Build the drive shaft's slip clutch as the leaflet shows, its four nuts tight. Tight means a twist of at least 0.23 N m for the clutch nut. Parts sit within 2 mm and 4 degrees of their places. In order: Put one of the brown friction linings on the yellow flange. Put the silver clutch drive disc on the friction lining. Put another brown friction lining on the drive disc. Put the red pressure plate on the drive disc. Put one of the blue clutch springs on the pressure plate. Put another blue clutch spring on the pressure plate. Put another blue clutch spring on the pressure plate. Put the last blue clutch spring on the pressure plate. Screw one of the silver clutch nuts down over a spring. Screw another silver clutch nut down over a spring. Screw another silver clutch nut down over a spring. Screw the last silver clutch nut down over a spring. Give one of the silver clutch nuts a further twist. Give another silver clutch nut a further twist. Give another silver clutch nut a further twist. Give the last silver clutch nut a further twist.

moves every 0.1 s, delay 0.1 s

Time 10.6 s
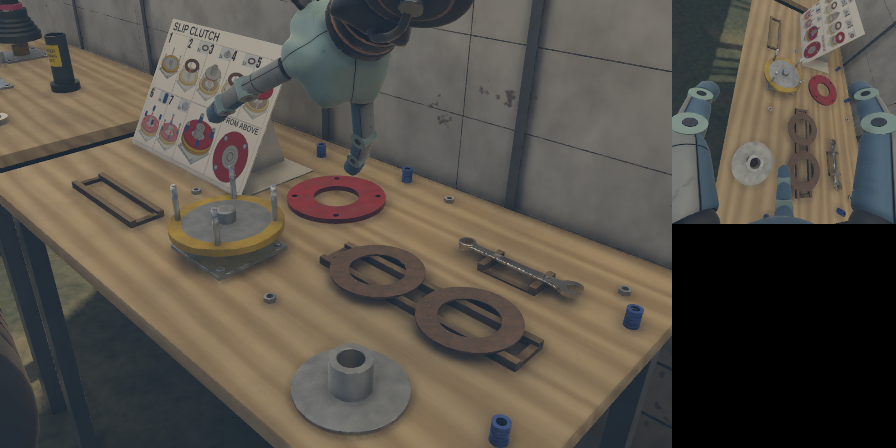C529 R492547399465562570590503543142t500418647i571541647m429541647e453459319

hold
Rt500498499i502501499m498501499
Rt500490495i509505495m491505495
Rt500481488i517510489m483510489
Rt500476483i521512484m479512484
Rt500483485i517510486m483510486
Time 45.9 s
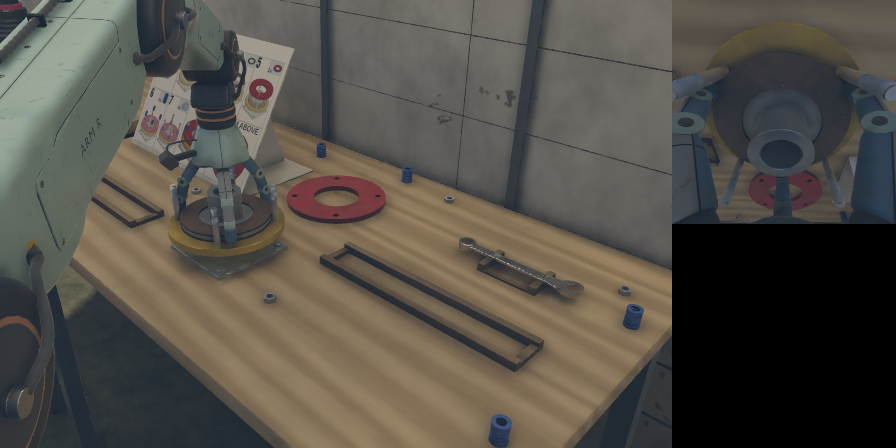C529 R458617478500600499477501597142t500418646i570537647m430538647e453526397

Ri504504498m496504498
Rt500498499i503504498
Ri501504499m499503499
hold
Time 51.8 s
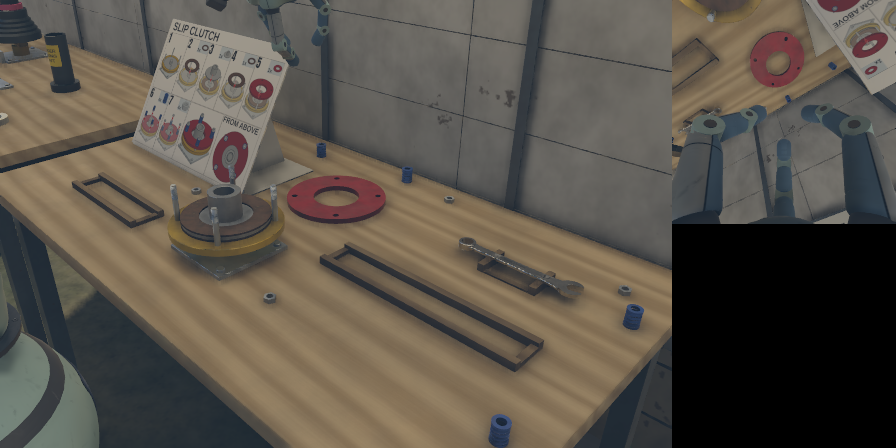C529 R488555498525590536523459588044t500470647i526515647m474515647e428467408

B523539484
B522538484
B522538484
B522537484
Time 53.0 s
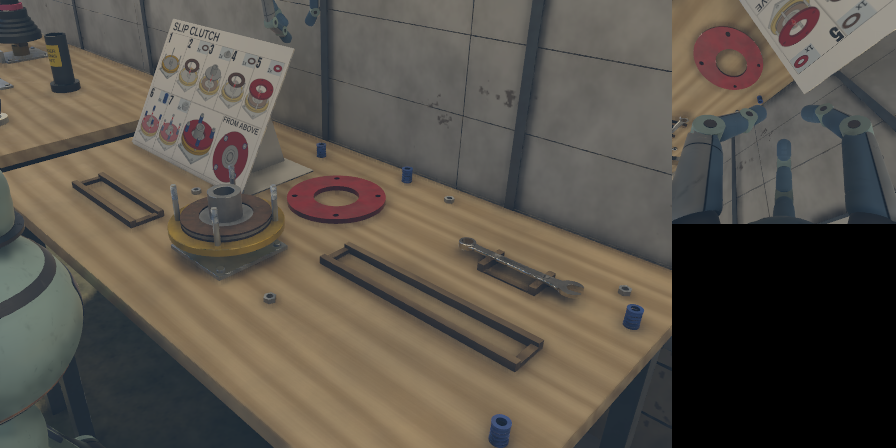C529 R484555537529590532535459584044t500470647i526515647m474515647e412467456

B514524490
B512522491
B511519492
B510517493
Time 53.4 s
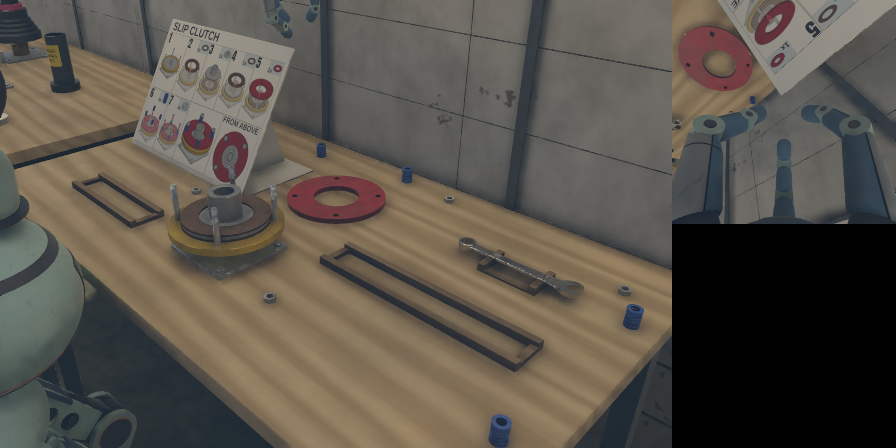C529 R484555546530590531537459583044t500470647i526515647m474515647e410467467

B508515494
B507513495
B506510495
B504507496
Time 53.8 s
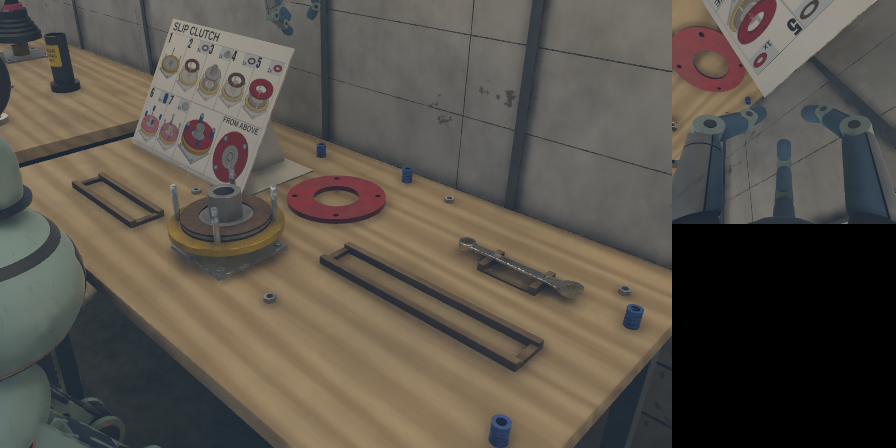C529 R484555551531590530539459582044t500470647i526515647m474515647e408467474

B503505498
hold
hold
hold
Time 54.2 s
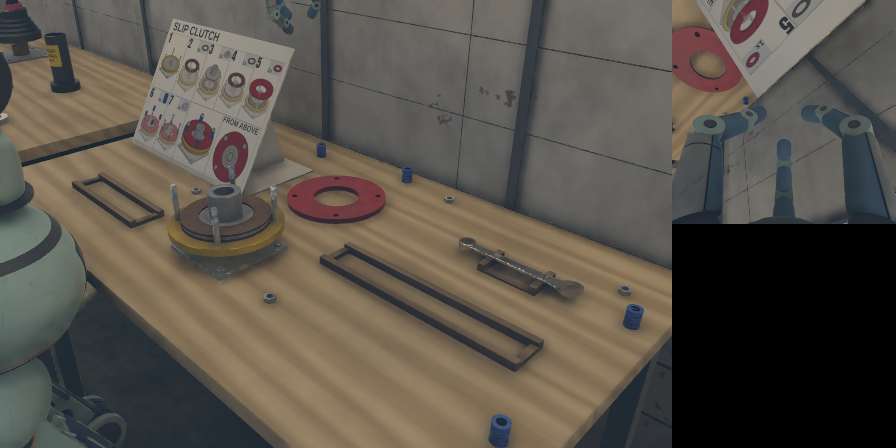C529 R484555553531590530539459582044t500470647i526515647m474515647e408467477

hold
hold
R503500496497499502500
R508499490494498504500
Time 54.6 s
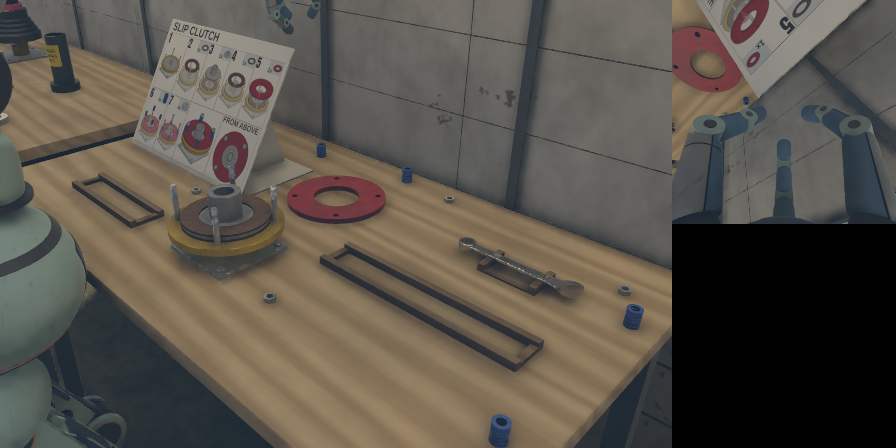C529 R484555553531590530539459582044t500470647i526515647m474515647e408467477

R514502482491497506500
R518508475489496507500
R522522469490496505500
R524538466492495503500
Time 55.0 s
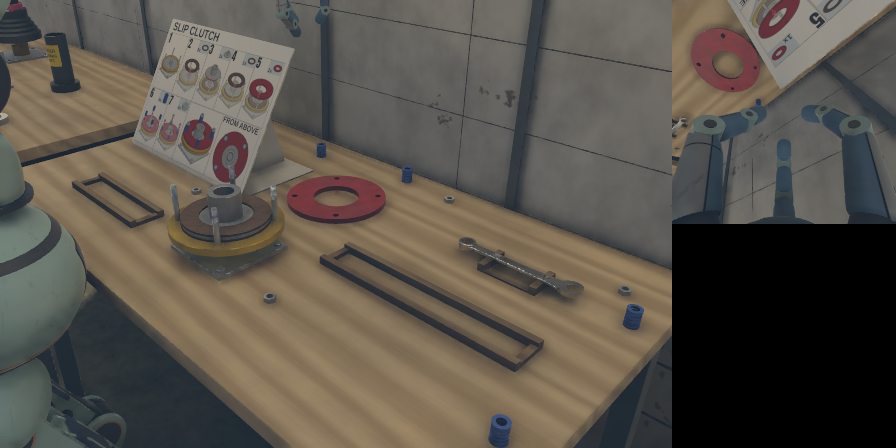C529 R489556545522595520538473588044t500470647i526515647m474515647e413470478

R521549469494495502500
R518555474496496502500
R514557480496496504500
R512560483496497505500
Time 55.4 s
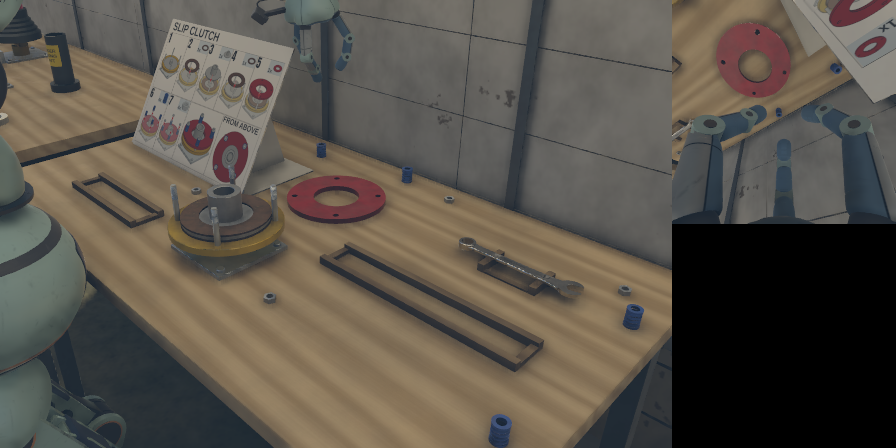C529 R498576531516598513533483593044t500470647i526515647m474515647e423476480

R511560485496498505500
R510561486496497506500
R508555489497498505500
R506547492498499504500
